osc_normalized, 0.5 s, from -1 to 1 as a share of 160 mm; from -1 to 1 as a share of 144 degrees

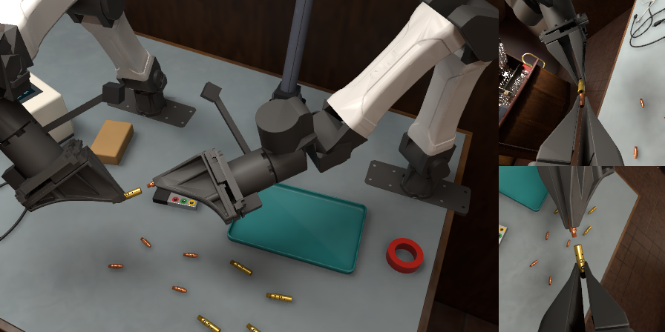R 428 -108 210, 7 62 -78, 68 54 49, 8. L 386 -61 214, 70 -69 -19, -43 -20 -88, 6. Camera 740 208 736, -61 -24 -75, -38 93 1

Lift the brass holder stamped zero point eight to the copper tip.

[0.000, 0.000, 0.000, 0.000, 0.000, 0.000, 1.00, 0.029, -0.028, -0.007, 0.000, 0.000, 0.000, 1.00]
